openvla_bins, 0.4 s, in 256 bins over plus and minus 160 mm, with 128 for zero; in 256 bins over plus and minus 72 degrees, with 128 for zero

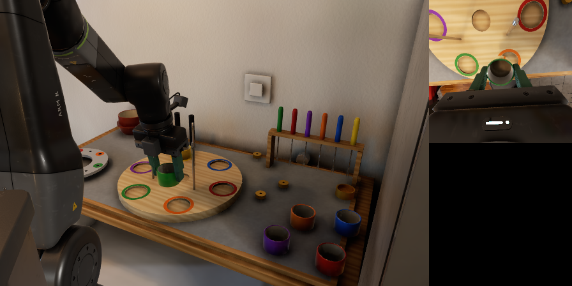R -108 68 790, 9 83 55, 89 18 -42, 53. Base. Camera 511, -1 -91 -42

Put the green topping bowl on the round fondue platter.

68 136 161 128 128 128 112 128 128 128
